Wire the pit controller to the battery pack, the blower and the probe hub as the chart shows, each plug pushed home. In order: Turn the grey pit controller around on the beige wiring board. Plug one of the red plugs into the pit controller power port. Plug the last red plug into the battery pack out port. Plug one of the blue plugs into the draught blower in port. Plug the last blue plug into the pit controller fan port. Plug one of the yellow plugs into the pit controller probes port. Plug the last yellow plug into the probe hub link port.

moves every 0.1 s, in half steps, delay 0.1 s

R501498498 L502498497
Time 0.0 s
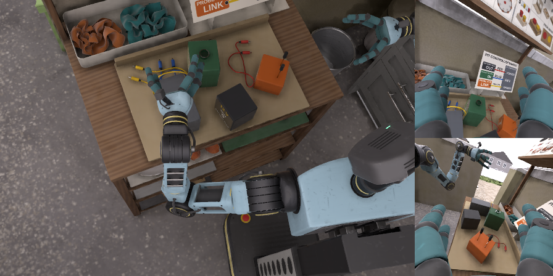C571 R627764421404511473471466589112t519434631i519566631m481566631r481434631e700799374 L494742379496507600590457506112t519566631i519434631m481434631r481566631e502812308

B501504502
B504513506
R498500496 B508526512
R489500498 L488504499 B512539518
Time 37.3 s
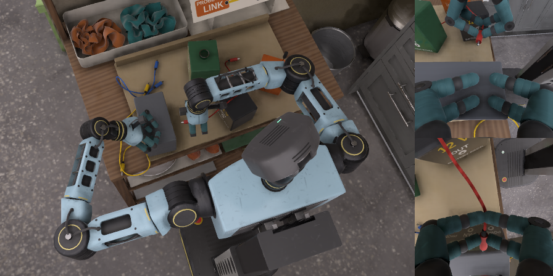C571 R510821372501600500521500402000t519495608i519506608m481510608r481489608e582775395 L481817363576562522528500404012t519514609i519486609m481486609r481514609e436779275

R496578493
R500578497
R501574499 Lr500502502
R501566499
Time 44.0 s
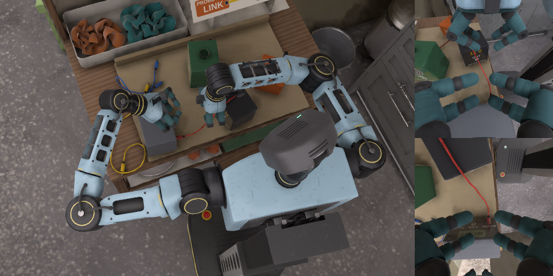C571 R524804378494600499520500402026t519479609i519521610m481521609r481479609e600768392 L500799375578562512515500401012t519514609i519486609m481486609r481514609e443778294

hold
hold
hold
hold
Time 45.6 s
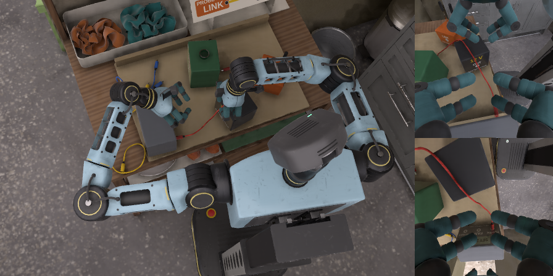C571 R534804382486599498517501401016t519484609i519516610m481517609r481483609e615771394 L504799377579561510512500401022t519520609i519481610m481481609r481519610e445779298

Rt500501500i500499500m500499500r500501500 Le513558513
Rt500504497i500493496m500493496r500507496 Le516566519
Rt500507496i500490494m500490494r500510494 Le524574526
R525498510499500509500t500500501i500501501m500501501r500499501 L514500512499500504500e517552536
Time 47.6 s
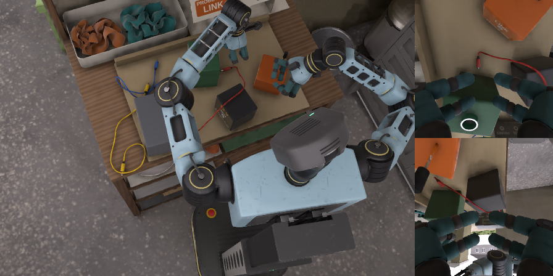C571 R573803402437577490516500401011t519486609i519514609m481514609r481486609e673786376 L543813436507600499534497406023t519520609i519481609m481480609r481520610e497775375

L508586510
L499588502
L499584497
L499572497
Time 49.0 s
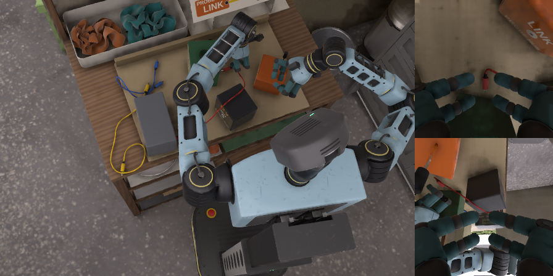C571 R573803402437577490516500401011t519486609i519514609m481514609r481486609e673786376 L546837441500600500536500407023t519520609i519481609m481480609r481520610e506782375

hold
hold
hold
L500524493
L501550491501502498500
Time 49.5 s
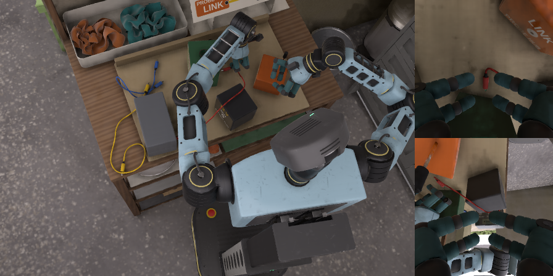C571 R573803402437577490516500401011t519486609i519514609m481514609r481486609e673787376 L546837441500600500536500407023t519520609i519481609m481480609r481520610e506782375

L501568491
L500564493
L499550494
L498534496
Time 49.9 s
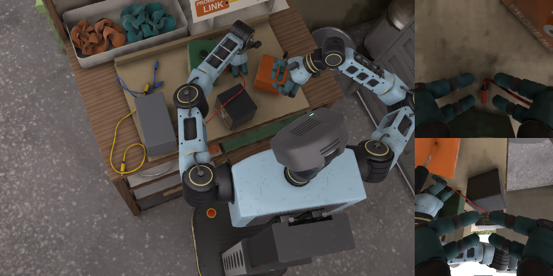C571 R573803402437577490516500401011t519486609i519514609m481514609r481486609e673787376 L546847440500600500535500406023t519520609i519481609m481480609r481520610e506786374

L499518497
L499508497
hold
hold
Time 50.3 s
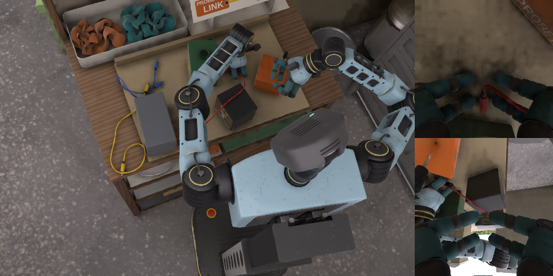C571 R573803402437577490516500401011t519486609i519514609m481514609r481486609e673787376 L546850440500600500535500406023t519520609i519481609m481480609r481520609e507788374

hold
L499504497
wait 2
Lt500495500i500505500m500505500r500495500
hold
Lt500495500
Lt500495501i500505501m500504501r500496501
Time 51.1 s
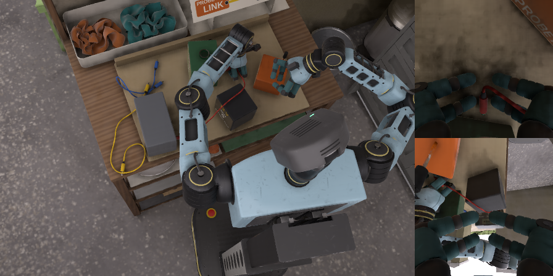C571 R573803402437577490516500401011t519486609i519514609m481514609r481486609e672787376 L546851440500600500535500406017t519516609i519484609m481483608r481517608e507788374

Lt500496501i500504501m500504501r500496501
Lt500496501i500504501m500504501r500496501
Lt500495500i500505500r500496500
Lt500495500i500505500m500499500r500501500
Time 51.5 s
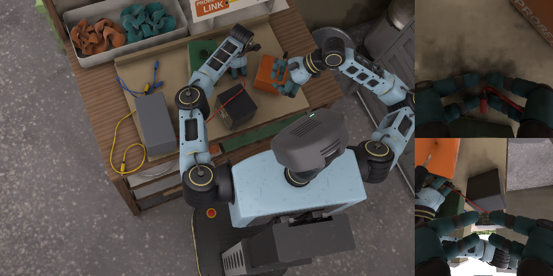C571 R573803402437577490516500401011t519486609i519514609m481514609r481486609e672787376 L547851440500600500535500406006t519511609i519488609m481487609r481512609e507788374

L497504498t500495500i500505500
Lt500496500i500505500
Lt500500499i500501499m500503499r500497499
Lt500499498i500503497m500506497r500494497
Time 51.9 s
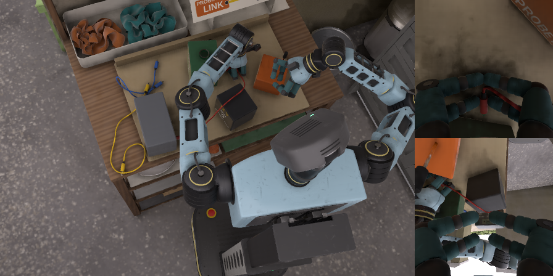C571 R573803402437577490516500401011t519486609i519514609m481514609r481486609e672787376 L546851440500600500535500406000t519506609i519493609m481487609r481513608e507788374

Li500504496m500507497r500493497
Lt500498498
hold
Li500503498
L499498497
hold
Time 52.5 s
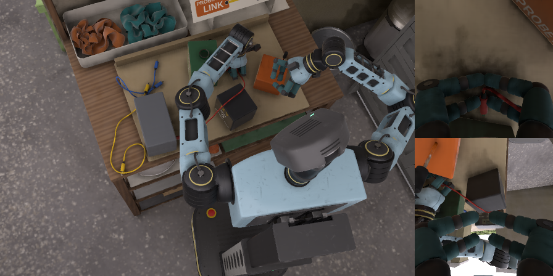C571 R573803402437577490516500401011t519486609i519514609m481514609r481486609e672787376 L546851440500600500535500406000t519506608i519494608m481488608r481511608e507788374

hold
L497500498m500505497
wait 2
L498490496
L498476496
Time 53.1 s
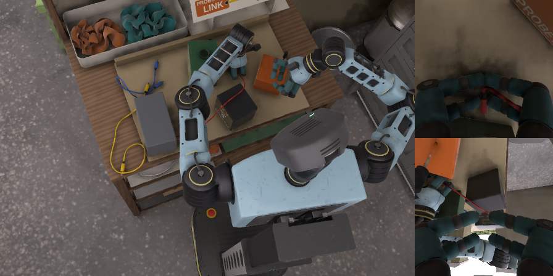C571 R573803402437577490516500401011t519486609i519514609m481514609r481486609e673787376 L546851440500600500535500406000t519506608i519494608m481488608r481511608e507788374

L498458496
L498442496
L498448496t500498499m500506497
L498466496
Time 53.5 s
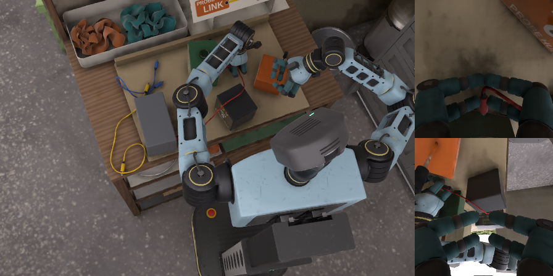C571 R573803402437577490516500401011t519486609i519514609m481514609r481486609e673787376 L546845440500600500535500406000t519506608i519494608m481488608r481511609e505786374

hold
hold
hold
L499466497t500497499i500505497m500507496r500493496
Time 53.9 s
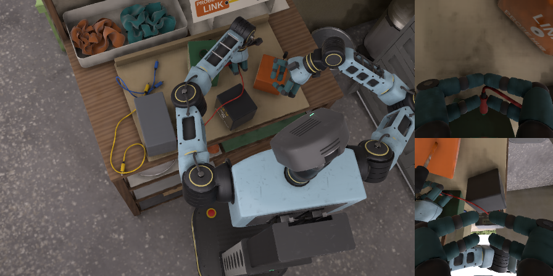C571 R573803402437577490516500401011t519486609i519514609m481514609r481486609e673787376 L546841440500600500535500406000t519506608i519494608m481488609r481511609e505784375

L498434496t500495496i500508493m500511492r500489492
L499402494500498500500t500494495i500510492m500512491r500488491
L498394489500490500500t500494495i500510492m500512491r500487491
L496404473499468502500t500494496m500512491
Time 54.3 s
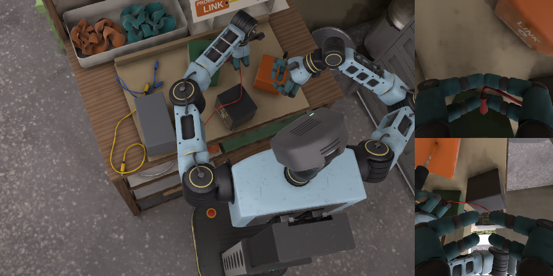C571 R573803402437577490516500401011t519486609i519514609m481514609r481486609e673787376 L546828439500600501537500407000t519505607i519495607m481489609r481511609e503778375

L496426456499442502500
L495456441499422502500
L495478433500410500500
L494494431498406499500e451508486
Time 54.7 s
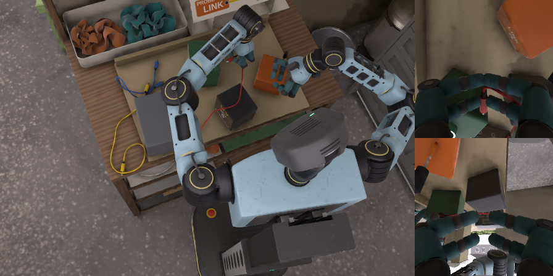C571 R573803402436577490516500401011t519486609i519514609m481514609r481486609e673787376 L546818432499600501564501424000t519505607i519495607m481489609r481510609e498776375

L495500429497404501500e451492486
L495502429497404501500
L495502429497406501500e457488485
L495500429497406501500e460492485
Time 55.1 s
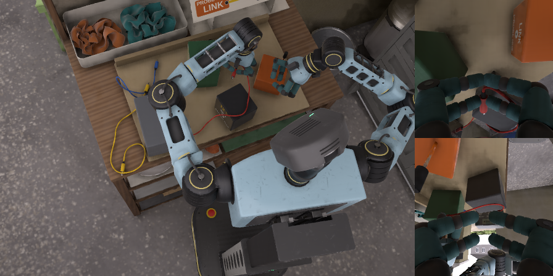C571 R573803402436577490516500401011t519486609i519514609m481514609r481486609e673787376 L545818421499600501595501470000t519505607i519495607m481489609r481510609e489776372

L495500429497406501500
L494500431497404501500e467494485
L490500433499404502500e465488483
L480500438500404500500
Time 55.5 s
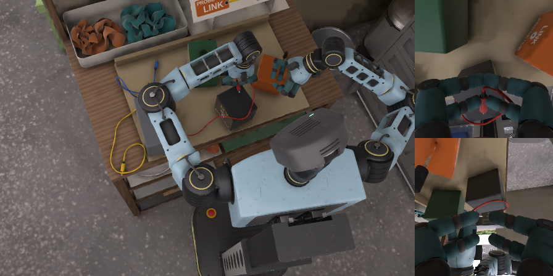C571 R573803402437577490516500401011t519486609i519514609m481514609r481486609e672787376 L544818409499600500597501525000t519505607i519495607m481489608r481510609e482776369

L469502440499404502500
L461500444500404500500i500508494m500511492r500490492
L457500446499404502500t500497498i500506497m500508495r500493495
L454502447499406502500t500499500i500503499m500504497r500496497
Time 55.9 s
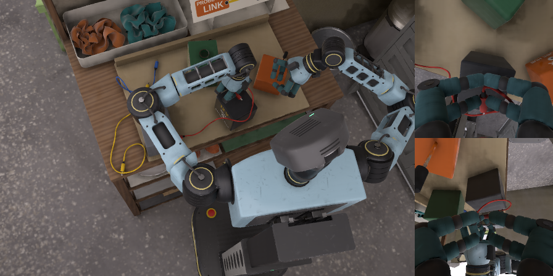C571 R573803402436577490516500401011t519486609i519514609m481514609r481486609e672787376 L539818400498600500568501573000t519505607i519495607m481489608r481510609e474775365

R495502497 L454502447499406502500i500502499m500504498r500496498
R473512494 L454502447499406502500
R445524489 L456500448499404502500i500503498m500505497r500495497
R413538482 L456500448499404502500t500497498i500504497r500494496
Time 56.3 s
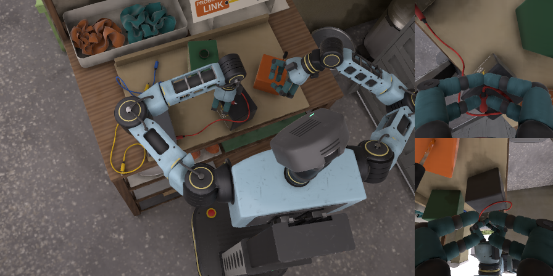C571 R569805401437577490516500401011t519486609i519514609m481514609r481486609e670788378 L531818390498600500512501599000t519506608i519494608m481489609r481511609e464776357

R394546478 L456504448501406503500i500505497m500506496r500493496
R388550476 L459520450501412503500i500505496m500507495r500493495
R397552478 L463540455502420501500t500496498i500506496m500508495r500492495
R426550484 L474560467500444500500t500497498i500504497m500506496r500494496
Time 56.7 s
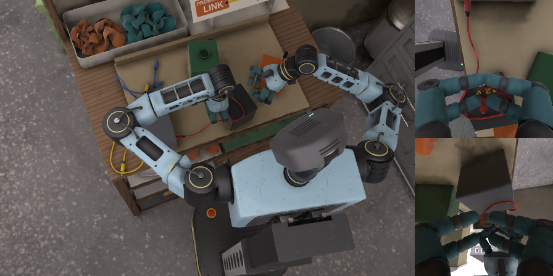C571 R553812398437577489517500401011t519486609i519514609m481514609r481486609e659792383 L524820382497600499466500594000t519506608i519494608m481489609r481510609e459776351

R458546491 L486572481500468500500t500498499i500503498m500504497r500496497
R485540494 L496578492m500504498
R497534498 L501580496499496502500
R501522498 L502576497r500495497
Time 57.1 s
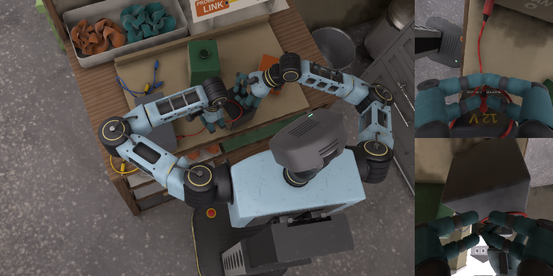C571 R545820397437577490516500401011t519486609i519514609m481514609r481486609e652796385 L522832379497600498448500585000t519506608i519494608m481489609r481511609e456781345

L502568497
L499544497m500505497
Ri500500501 L499522497
hold
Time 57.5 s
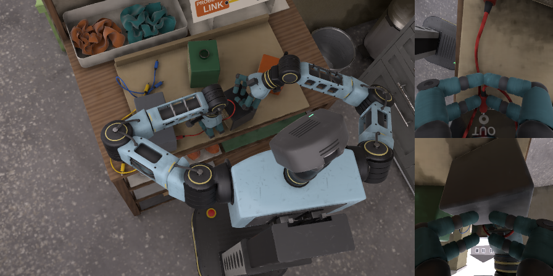C571 R545821397437577490516501401011t519486608i519514608m481514609r481486609e652797384 L522843379497600498448500585000t519506609i519494608m481489609r481511609e456785344

Rt500500501
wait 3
L502498501
Rt500499501 L503498502
Ri500500501
